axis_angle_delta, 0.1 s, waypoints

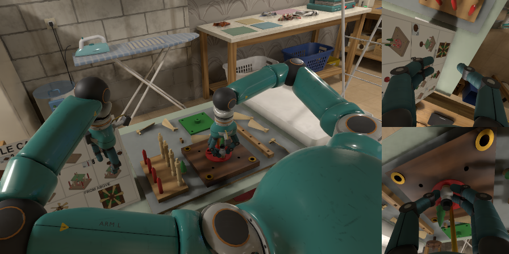R 439 -77 76, 12 -8 -99, 48 88 -1, 17, tips 0 -17 145, 12 17 146, -12 17 146. L 488 305 212, 20 3 -98, -98 -8 -20, 45, tips 0 32 145, 12 -30 147, -12 -30 147. Base. Camera -108 403 671, 70 -45 -55, -58 -81 -8

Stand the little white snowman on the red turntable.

right position: 0.1 0.0 0.1; gripper: 0.2; thumb: 0.0 0.6 -0.2; index: 0.0 -0.4 -0.1; middle: 0.0 -0.4 -0.1
left position: 0.0 -0.1 0.0; rotation: 0.63 -0.78 -0.04 0.5; gripper: 4.6; thumb: 0.0 0.0 0.0; index: 0.0 -0.1 0.0; middle: 0.0 -0.1 0.0
base: 0.0 0.0 0.0
